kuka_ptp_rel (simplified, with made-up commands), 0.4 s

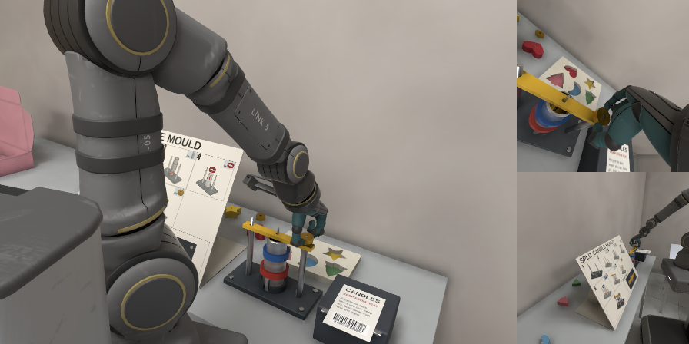R joints 46 -9 19 141 -3 12 8, 374 -152 936, -1 0 -100, 85 -53 -1, 12, tips 14 22 91, 15 55 92, 5 38 53. Torso joints 525. Base. Camera -250 -199 1313, 91 22 -36, 26 -96 7

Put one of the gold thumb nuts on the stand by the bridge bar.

GRIP(19.3)
SET_thumb({thumb_x -1.4, thumb_y -12.8, thumb_z 3.2})
SET_index({index_x -1.8, index_y 15.7, index_z 3.9})
